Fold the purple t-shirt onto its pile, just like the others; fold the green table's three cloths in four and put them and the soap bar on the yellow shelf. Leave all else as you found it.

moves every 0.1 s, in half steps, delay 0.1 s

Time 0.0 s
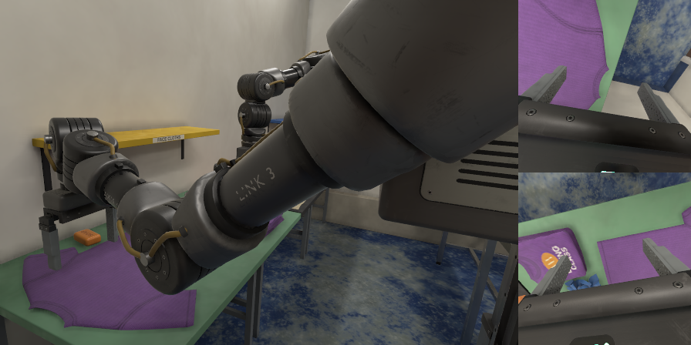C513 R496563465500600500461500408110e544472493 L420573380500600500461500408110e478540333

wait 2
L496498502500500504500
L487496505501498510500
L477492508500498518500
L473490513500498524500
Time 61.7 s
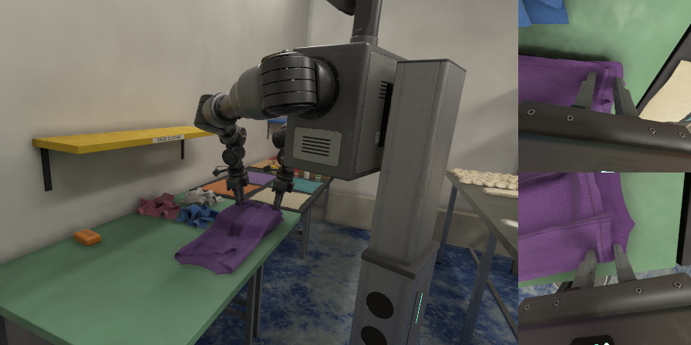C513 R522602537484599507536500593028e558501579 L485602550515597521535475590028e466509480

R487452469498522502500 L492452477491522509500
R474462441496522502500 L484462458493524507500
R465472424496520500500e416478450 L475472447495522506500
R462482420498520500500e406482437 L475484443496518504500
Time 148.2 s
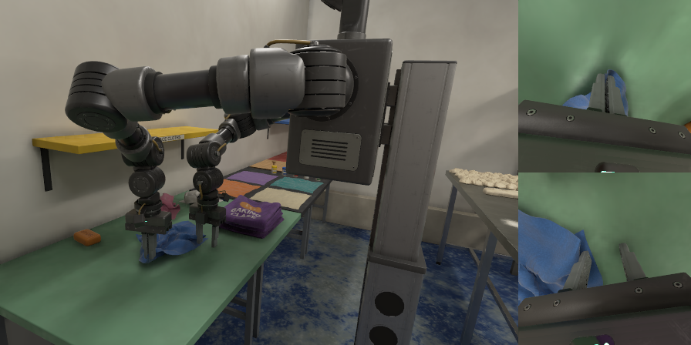C513 R462614475500600500592500462044e483517525 L429607439500600500401500515003e426501390

R521502488
R525502486
R530502485
R532502485
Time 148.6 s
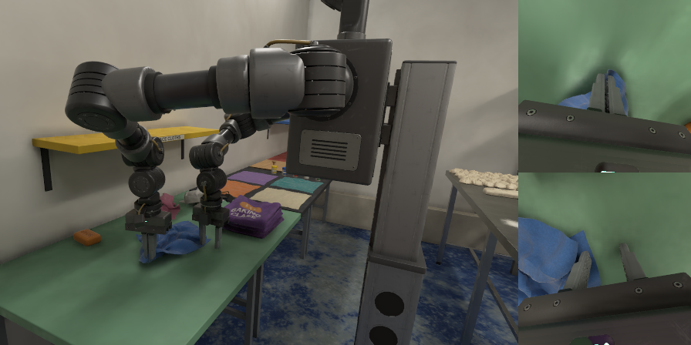C513 R466614473499600500592501461044e483518524 L429608439500600500401500515003e426501390

R532502483
R530502483
R525502486
R523500488
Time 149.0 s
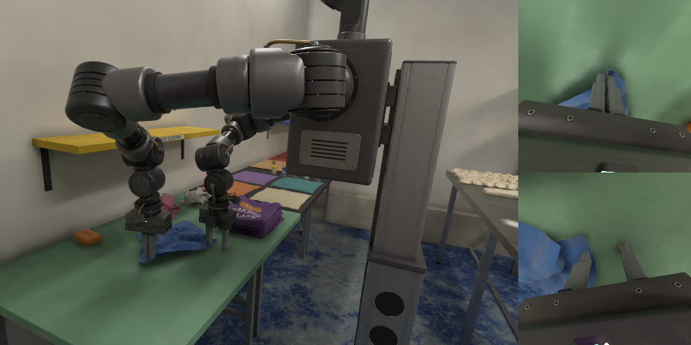C513 R472614470499600500592501461044e484519523 L429608439500600500401500515003e426501390

R515494493
R506488497
R500478504e495478510
R497474510
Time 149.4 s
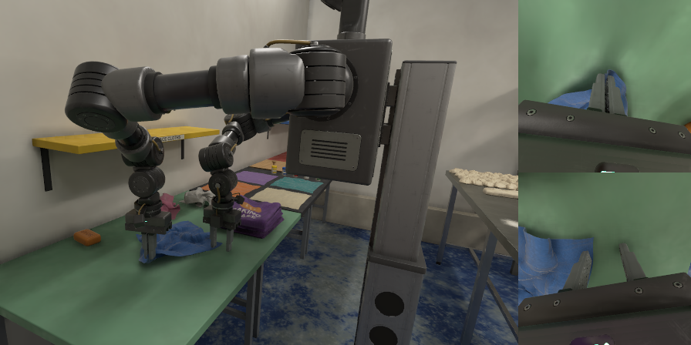C513 R475613469500600500592500462044e484519523 L429608439500600500401500515003e426501390

R497482508
R498494504
hold
hold
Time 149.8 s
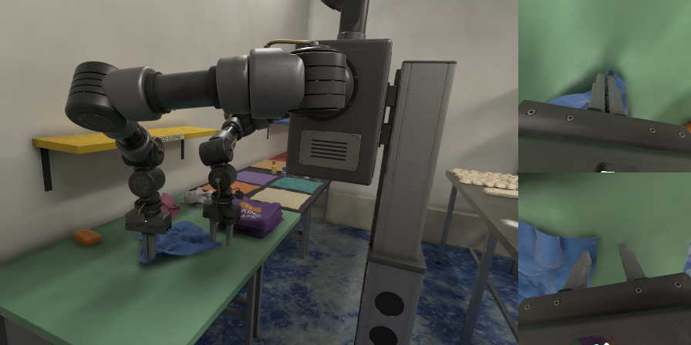C513 R474610470500600500592500462044e483516524 L429607439500600500401500515003e426501390

hold
R495502506500508500497
R491506513500516502500
R484510521502524504500
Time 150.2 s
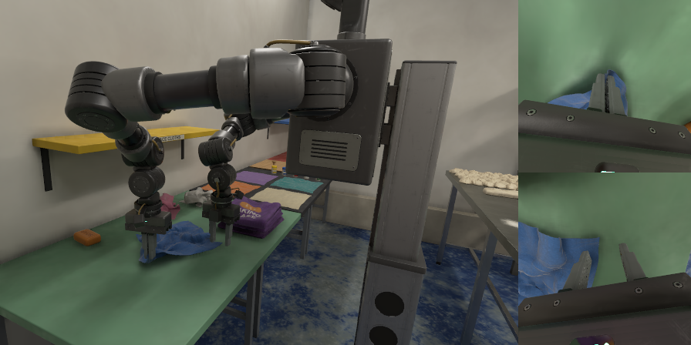C513 R474610471500600500591500458044e483516525 L429607439500600500401500515003e426501390

R482512524504528504500
R484510521502526504500
R489508515502520502500
R493510507
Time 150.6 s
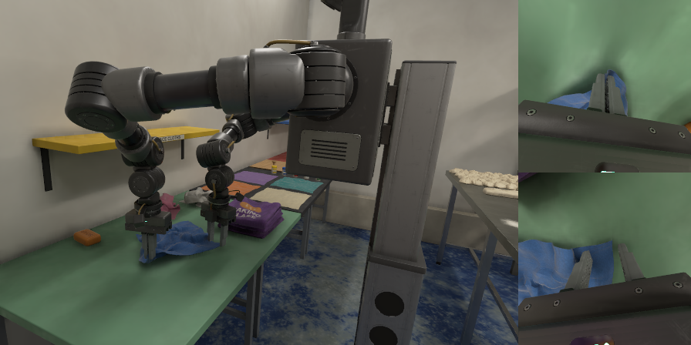C513 R470612475497600502582503442041e484518527 L429608439500600500401500514003e426501390

R498512502
R500512500500500502500
R500508500
R500504500
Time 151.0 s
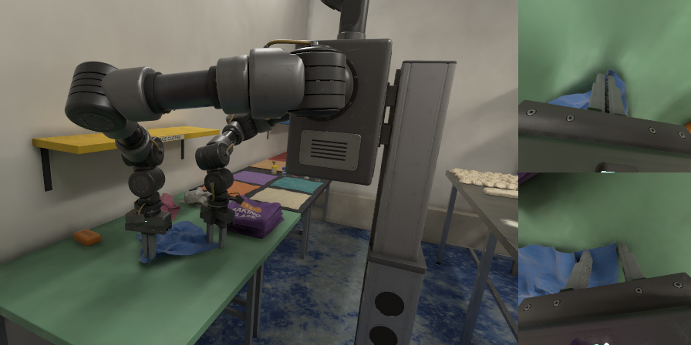C513 R469614476497600502580504440041e485520527 L429608439500600500401500514003e426501390

R500504500
hold
hold
R500504500500500500493
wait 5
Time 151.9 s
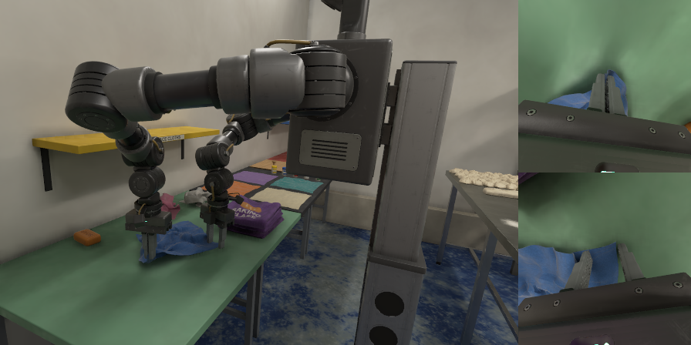C513 R469615476497600502580504440041e485520527 L429607439500600500401500515003e426501390

hold
hold
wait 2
R500504502500500500490
hold
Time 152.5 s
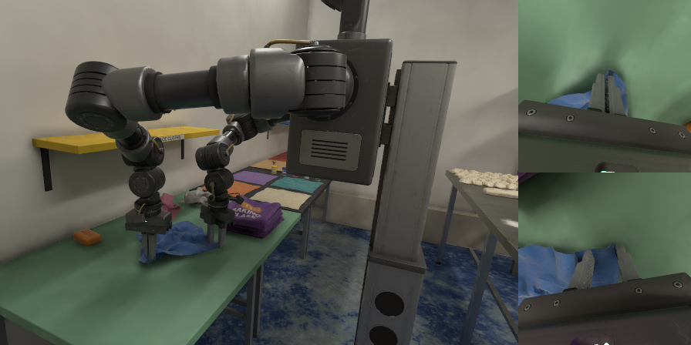C513 R470615476497600502580504440035e485520527 L429607439500600500401500515003e426501390

R502504500500500500497
hold
hold
hold
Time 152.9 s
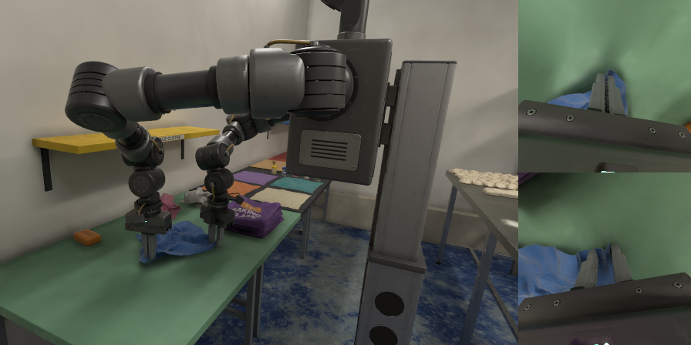C513 R469615476496600502580504440022e485520527 L429607439500600500401500514003e426501390

R502504498500500500490
R502504498500500498490
R502504500500500498494
R500504500498500500494
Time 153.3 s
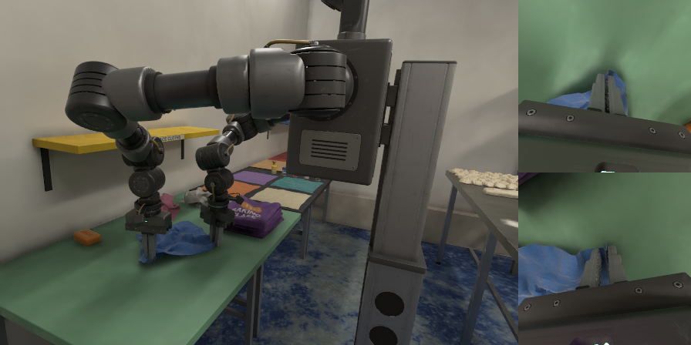C513 R469614476497600503580504440012e485520527 L429607439500600500401500515003e426501390

R500504500498500500494
hold
hold
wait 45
R498488496500498498500 L496492496500506500500
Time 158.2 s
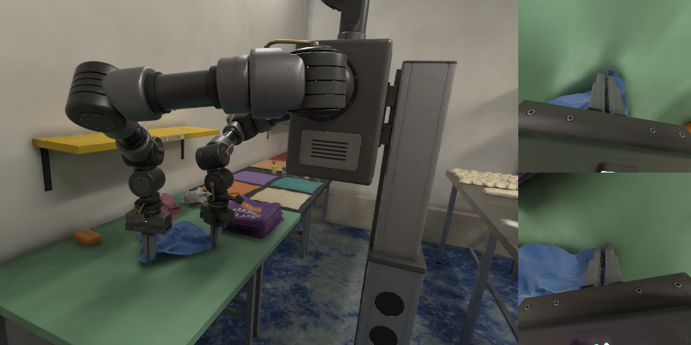C513 R469614476497600502580504440005e485520527 L429607439500600500401500515003e426501390

R495468493498496496500e488470497 L495480491500512500500
R487446493496496496495e480440496 L491466489500516500500
R482434494496496496500e480430496 L489454487500516500500
R478430496498494498500e486434501 L487446487500516500500
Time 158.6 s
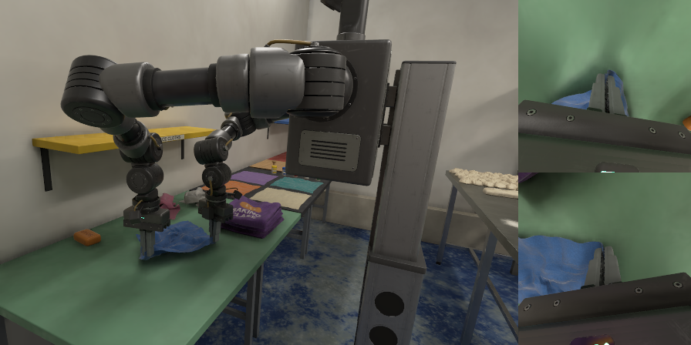C513 R468609475499600501581502441003e483514527 L428604437500600500402500522003e426498388

R474432499498492500500 L487446487500512500500
R467434505498492500500 L483444488500508500500
R463436510498492500500e495438508 L481444490502506498500
R459440512498492500500e494426499 L481442490502504498500
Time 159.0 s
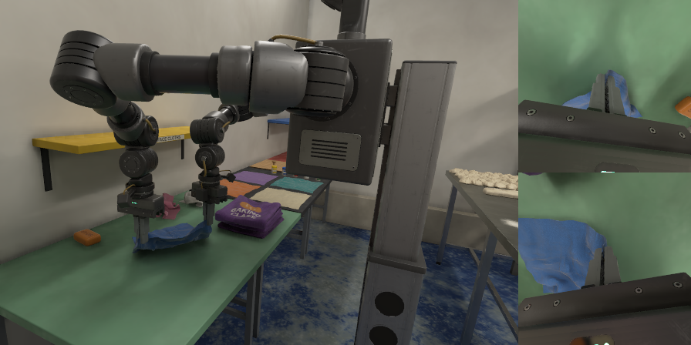C513 R463594475499600499584500445003e481501527 L425592435500600501405500530003e425489384

R457440512498492502500 L481442490502504498500
R457440510498492502500 L481440492502504500500
R458440514498492502500 L484442494502504500500
R460440514498494500500 L486440497502506500500
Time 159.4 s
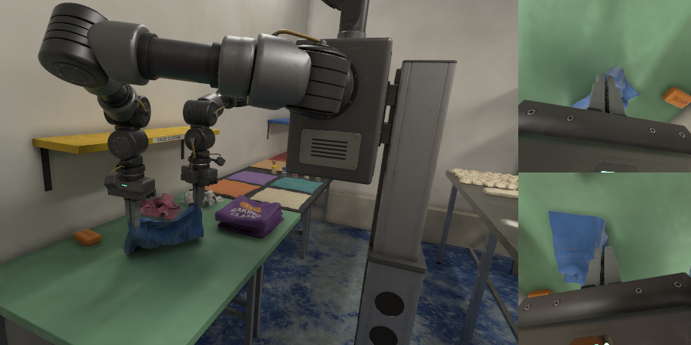C513 R454582477499600498587500450003e480488528 L421580433501600503406500533003e426480379

R462438514498494500500 L486440497
R465438513498494502500e504446496 L488440497500504498500e509454491
R467436513498492502500e507434493 L488440497500504498500
R469434513498492502500e507436489 L490438497502506500500
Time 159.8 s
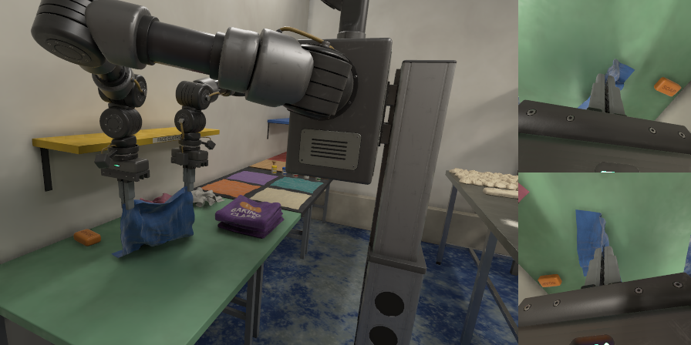C513 R446569480499600496589499454003e481478528 L418568432501600504407500536003e427472375

R469436511500494502500 L492440499502506500500
R473448509500496502500 L494452499
R481462506500496500500 L496466500500504498500
R492480503 L498480502
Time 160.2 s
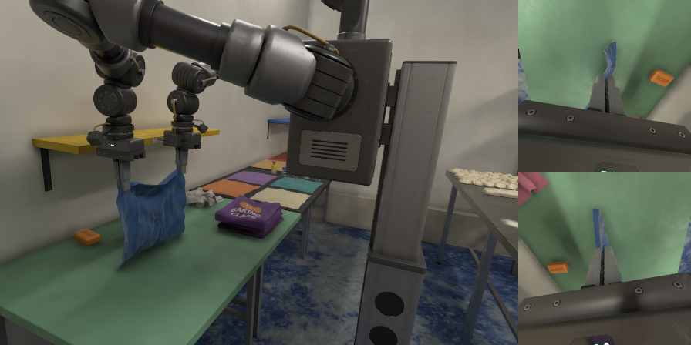C513 R439556482498600495591500458003e482467526 L416556431502600504408500539003e429464373

R498492502
L500500500
hold
hold
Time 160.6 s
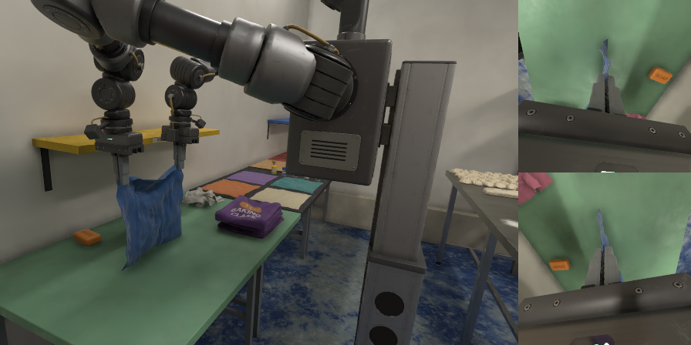C513 R438553483498600495591500459003e482466526 L416553432502600505409500541003e429463373

hold
hold
hold
hold
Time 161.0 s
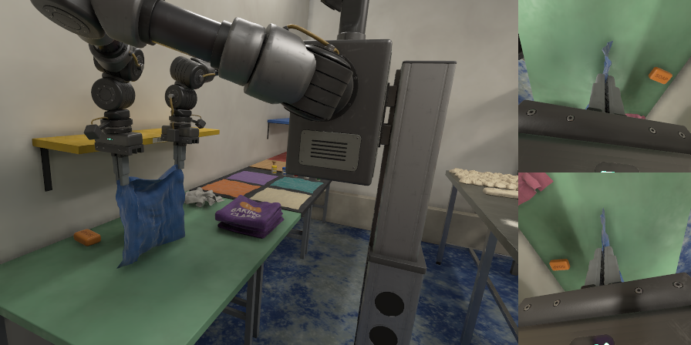C513 R438554483498600495591500459003e482466526 L416554432502600505409500541003e429463373

hold
hold
hold
hold
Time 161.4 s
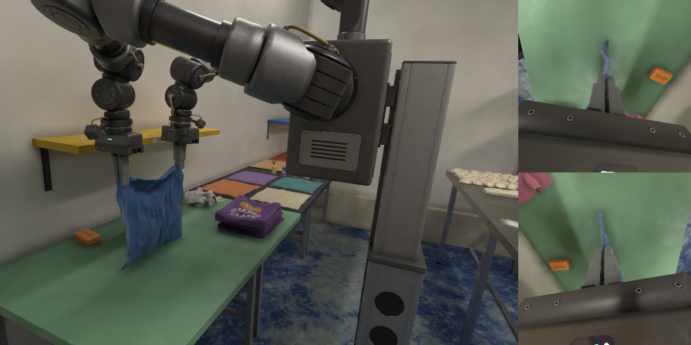C513 R438554483498600495591500459003e482466526 L416554432502600505409500541003e429463373

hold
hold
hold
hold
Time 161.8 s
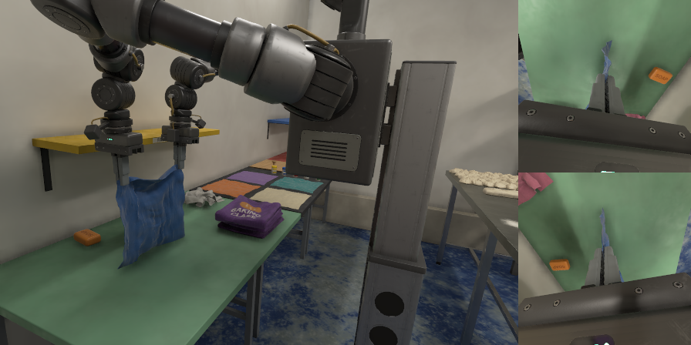C513 R438554483498600495591500459003e482466526 L416554432502600505409500541003e429463373

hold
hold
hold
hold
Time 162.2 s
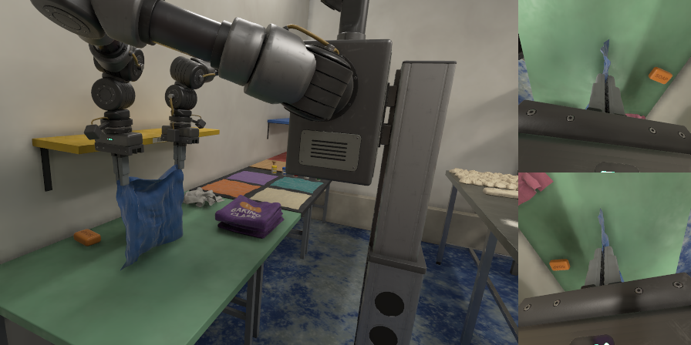C513 R438554483498600495591500459003e482466526 L416554432502600505409500541003e429463373

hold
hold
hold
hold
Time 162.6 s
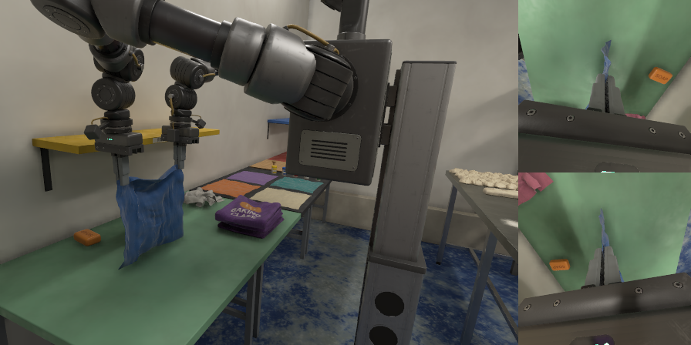C513 R438554483498600495591500459003e482466526 L416554432502600505409500541003e429463373

R512508497500500504500 L511508493502500504500
R527518495501500506500 L523516486503500506500
R539528490503500506500 L536528479503500506500
R544532484503500506500 L542534478503500506500
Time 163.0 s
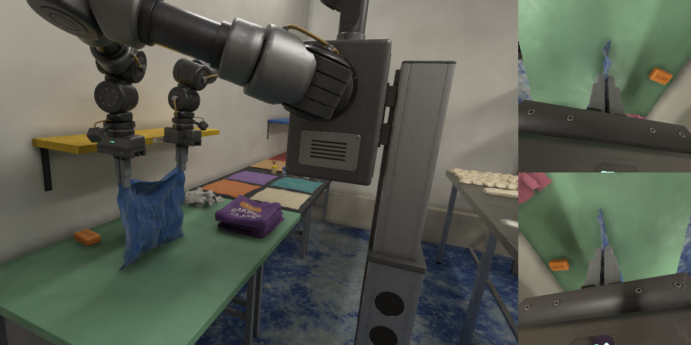C513 R441555482496600496591502459003e483467528 L418555430500600506409498540003e429464370

R546540480503500508500 L545540476503500508500
R544542482503500508500 L542542478503498508500
R544544482503500506500 L542546480503500506500
R542546482503500506500e491524487 L542546482503500506500
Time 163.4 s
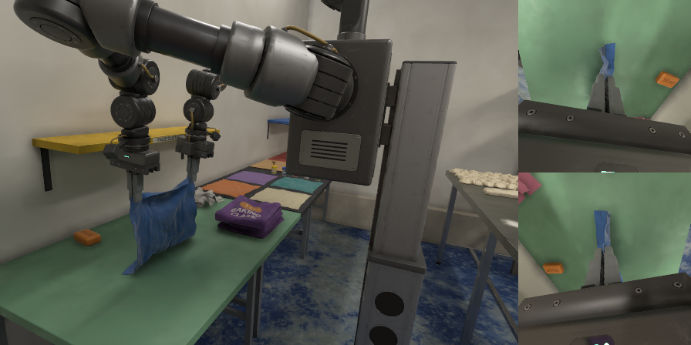C513 R450563479490599498591508459003e482472530 L427563426494600508409492540003e429469365

R542546482 L542544480504500504500
R542546482502500504500 L540544480504500504500e496528496
R542546482503500506500 L540546480503500506500
R542546482503500506500 L542546482501500506500
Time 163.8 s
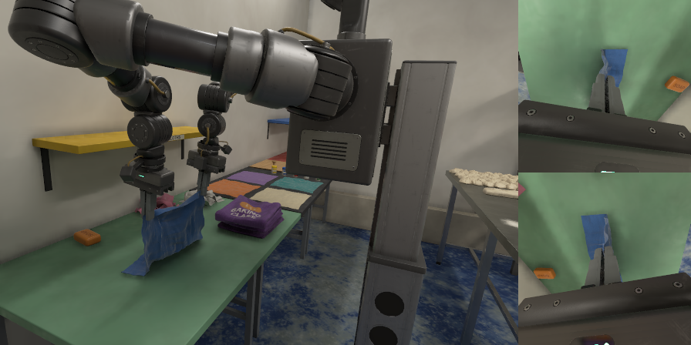C513 R458573475486599500590512459003e481477528 L435573422490599510409487540003e428475363

R542544480502500504500 L542544482502500504500
R544544482 L542544482
R544544480 L544544480
R544544480 L546546480
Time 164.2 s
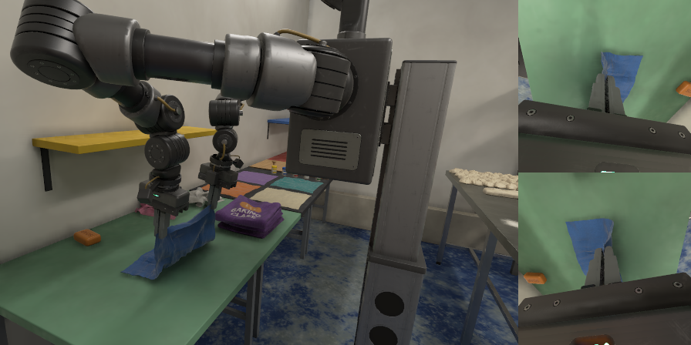C513 R467582471483599502590516459003e479485523 L444582418487598512409484539003e427483364

R544544480 L544544480
R544544480500500498500e495540473 L544544480498500498500
R544544480498500498500e497536474 L544544480
R546544480498500498500 L546544480498500498500
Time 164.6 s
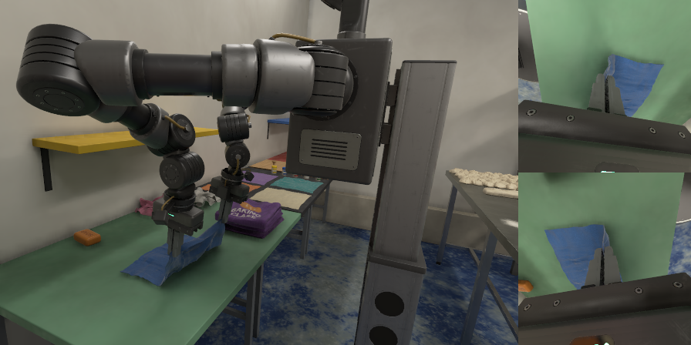C513 R476592467484599502590516459003e478494518 L453592414488599511409484539003e426493365

R548542481498500496500 L548542481498500496500e506558499
R548542479499498494500 L548542479497500494500e511564491
R548540479497498492500 L548542477497500492500e513556491
R548538479495500491500 L546538478497500492500e511546495
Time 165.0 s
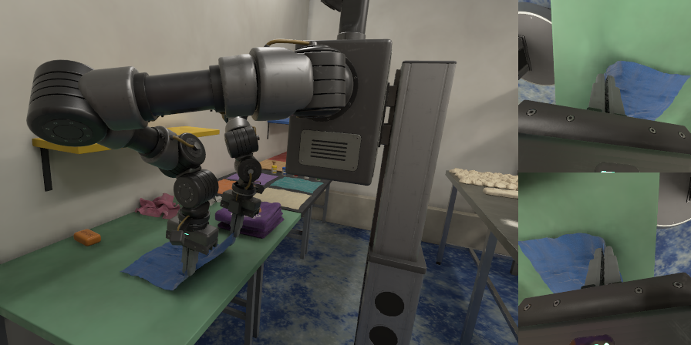C513 R486601463486599500591512459003e477502512 L463601410491599510409488539003e428505365

R542532482495500491500 L542530482497502492500
R531520487497500492500 L531520487497502494500
R517510494 L517510492498500496500
L506504497
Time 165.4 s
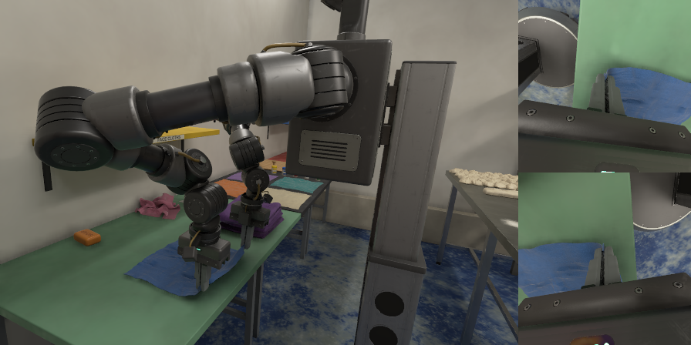C513 R495607459492600497591506459003e479510511 L471607406496600507409494540003e429513364

hold
hold
hold
hold
R498486502498500498500 L498486502498500496500
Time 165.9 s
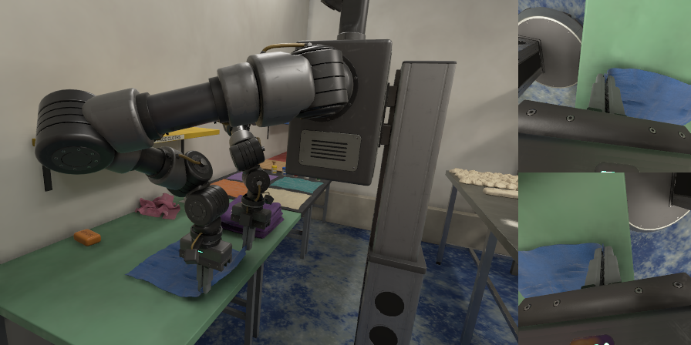C513 R495608459493600497591505459003e479511510 L472608405497600507409494540003e430514364

R492470503496498496500 L491470505499500494500
R483460508493498491500 L483458510497502490500
R474456516493500489500 L474454516497502488500
R468456519491500489500 L466456519497500488500
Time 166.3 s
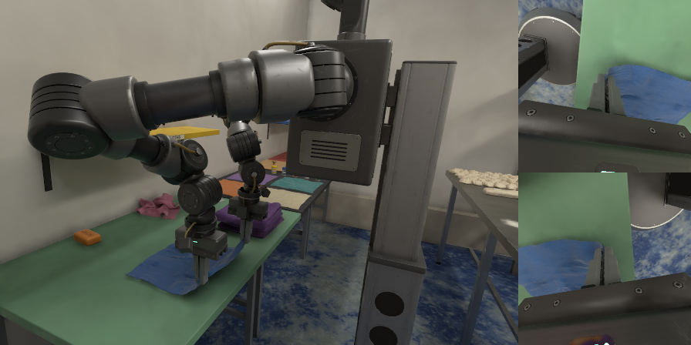C513 R493602460498600494592500460003e478507515 L470602407503600506409500541003e429508363

R462458520491498489500 L462460520497500486500
R458466520491498489500 L458466520497502486500
R456472522491500489500 L454470522497502488500
R452478523493500491500 L452478521497500488500e498470500
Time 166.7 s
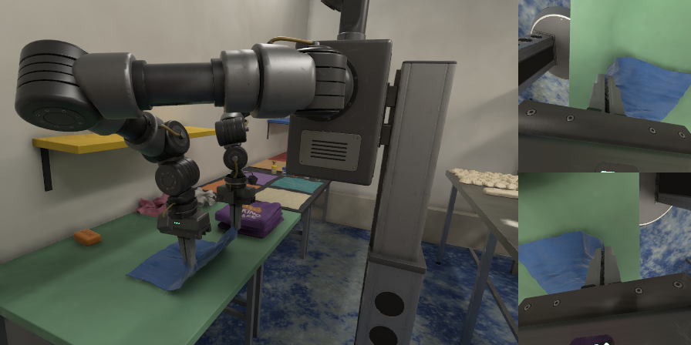C513 R485594464506599488592490461003e480499526 L461594411512599504409509541003e428498360

R449484527493498491500 L450484523499500488500e497472508
R449494525491498489500e504494518 L450494523497502488500e497484514
R449502525491498489500e506496519 L450502523497502486500e496498522
R449508525491498489500e505500511 L450508523497500486500e496502524
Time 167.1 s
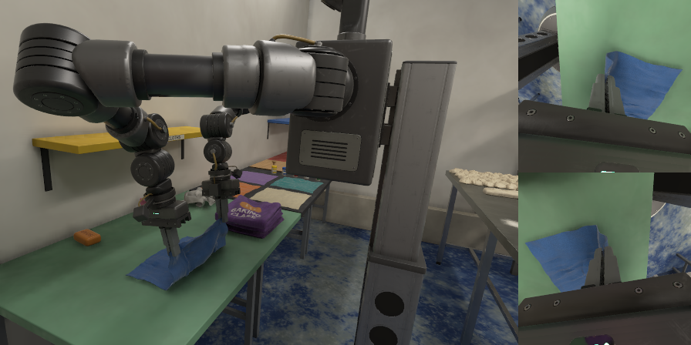C513 R475591469513598483591481463003e482496533 L451591416521598502411519542003e427492362

R451512525491498489500 L452514523497500486500
R451516525491498489500 L454516524497502488500
R451520525493498489500 L454518522497502488500
R454524524493498487500 L454522522495500487500
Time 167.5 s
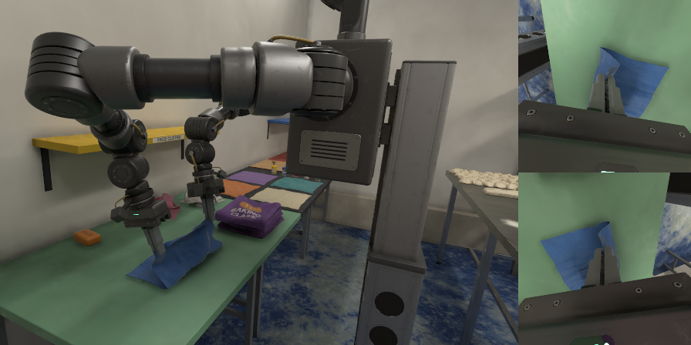C513 R464594474521595477589471466003e482497534 L441594420531595500414528542003e426494368

R456528520493498487500 L456528518495500485500
R458534520493498487500 L460534518495502487500
R460538518495498487500 L460538518495502489500
R466542515495498489500 L466542515495502489500
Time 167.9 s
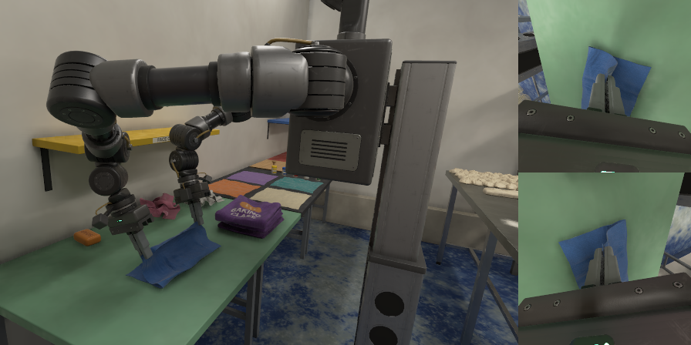C513 R455600479531591472587461469003e480502526 L432600424541591497417538541003e426498380

R469544513497498490500 L471544513495500489500
R477538512497498492500 L479538508495500491500
R483528506498498496500 L483528506496500496500
R491514505 L492514503
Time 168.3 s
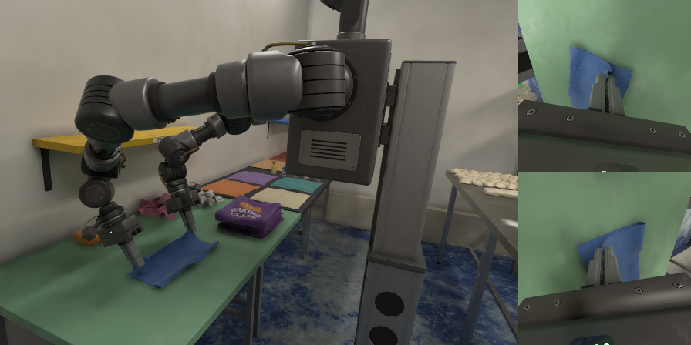C513 R449608481538588470584454472003e479511510 L426608427548588494421546540003e428506395

R498504502500500500500 L498504502500500500500
hold
hold
hold
R500500500500500500517 L500500500500500500517
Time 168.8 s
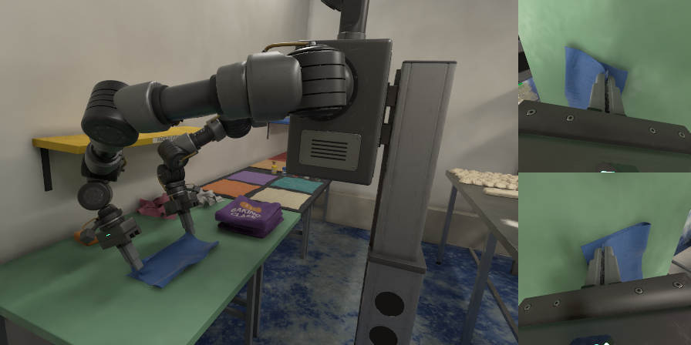C513 R448609481538587470584454472003e479514506 L425609427548588493421546540003e429508398

hold
hold
hold
hold
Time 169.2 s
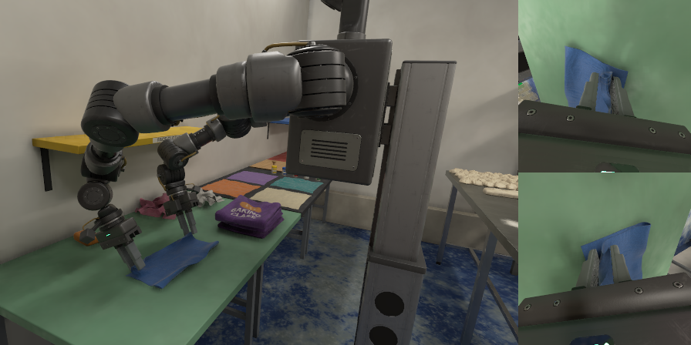C513 R448609481538587470584454472020e479514506 L425609427548588493421546540020e429508398

hold
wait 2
R483490508504500504522 L485490507502500504524
R468482515505502511500 L468482515505500511500
R474474518508504517500 L472472515508508517500
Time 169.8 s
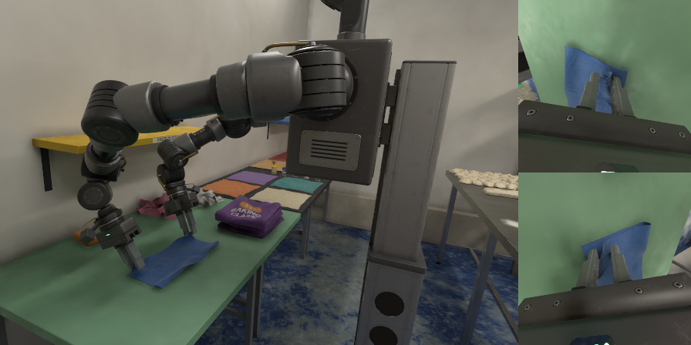C513 R447609482537588471584455472020e479513506 L424609427547588494421545540020e429508398

R494466518512506519500 L489466511510518521500
R510454523514506521500 L501460514512524523500
R519448530512506521500 L508458519514526521500e489446465
R526448539512506521500e524444605 L512462523514528521500
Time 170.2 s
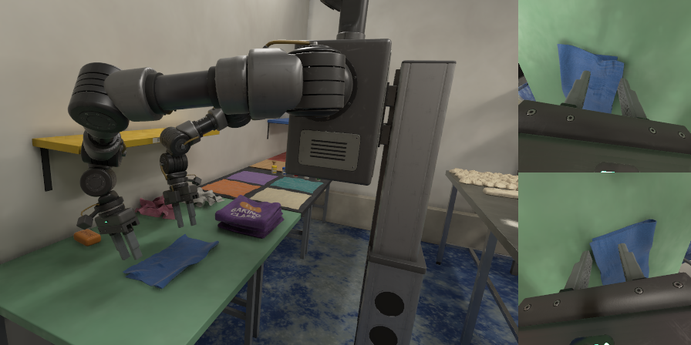C513 R445602486525594477588469465042e479505521 L421602430534594496420531551044e426500392

R532452543512506521500 L514470525512528521500
R534462539511504515500 L516482526510530517500
R535474536507504509500 L518494524507532513500
R539480536506506505500 L521500528505534509500
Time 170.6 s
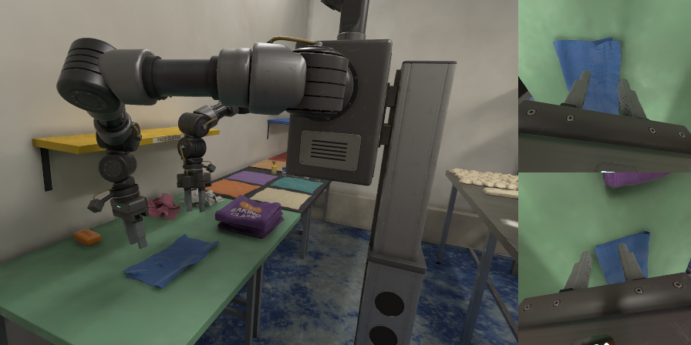C513 R451592494509598484590485460042e485494540 L423596435519598499429515569044e426492388

R541482538506508505500 L527502531503534508500
R548484541506508505500 L535502536503536508500
R554484543504506502500 L541502538503536508500
R558484546504506502500e539480554 L542500542503536506500
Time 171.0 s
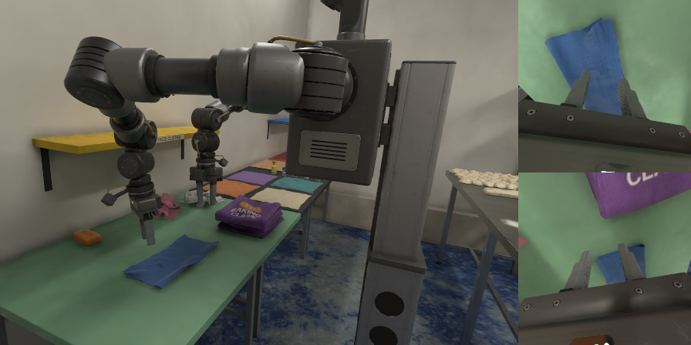C513 R459589502504599488589491454042e491491552 L429596442512599498448508585044e426490394

R556484548506506505500 L542500544503536506500
R558486546506506505500 L542502544505536509500
R554488543506506503500 L540502544505534509500
R552490541504508502500 L536502542503534508500e513494552
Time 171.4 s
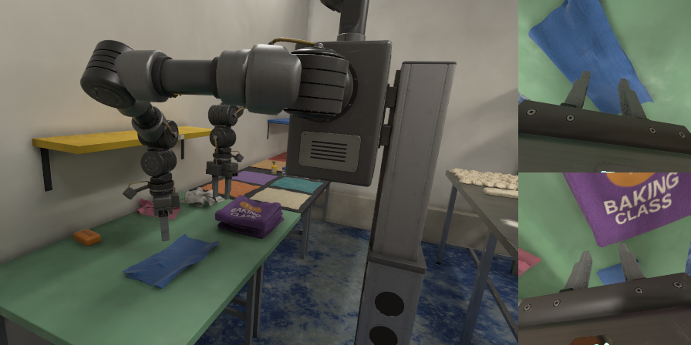C513 R471585512500600492587495450042e500487563 L437597451506600498472503596044e428490404

R550492539504508502500 L534504541503536508500e519492554
R554494541504506502500 L536506548501536506500
R558496544506506501500 L537508552500536502500
R560494544504508498500 L539510554498536502500
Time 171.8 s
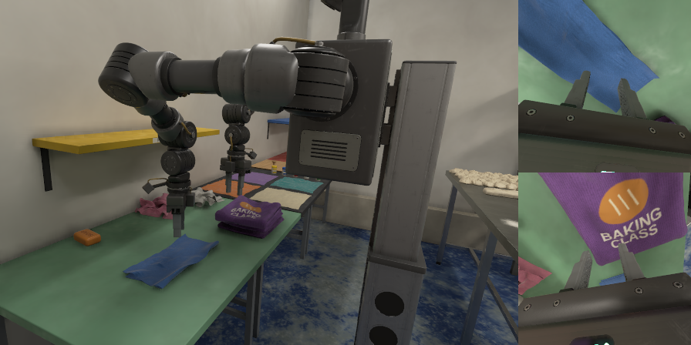C513 R482584521498600495584499446042e509486572 L445598460500600499497501600044e432489415

R558494542504508496500 L539514554498536502500
R556496540504508496500e541490528 L537520552498538500500
R553498535504506498500 L531520549498536500500
R540498526504506498500 L522518540498528500500
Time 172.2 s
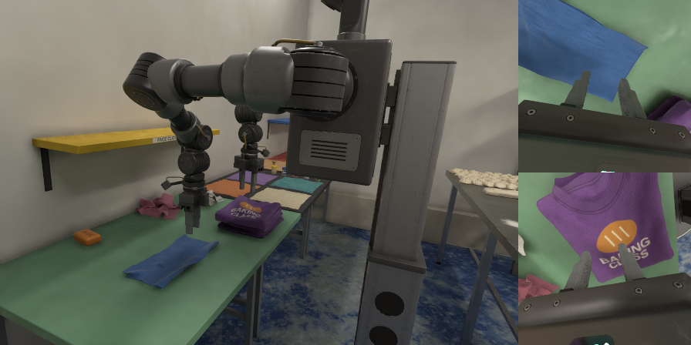C513 R494583530499600498581500441042e518485579 L453601471499600498523502597044e438492428

R527498515 L515512528498520500500
R511500507 L507508513500512500500
R504500500
hold
